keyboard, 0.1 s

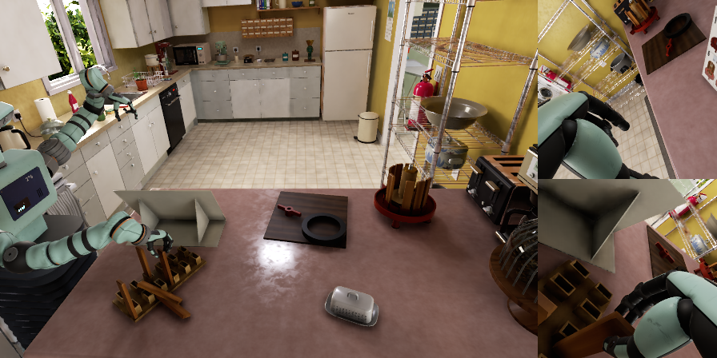R -398 720 798, 1 100 0, 63 -1 78, 21, tips 13 23 105, 20 56 105, 6 56 105. L -641 424 1334, 0 100 0, -98 0 -20, 39, tips 13 -4 105, 13 -75 105, 5 -36 62. Base. Camera 879, -3 50 87, 100 5 0

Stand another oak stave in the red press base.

R> r1 s1
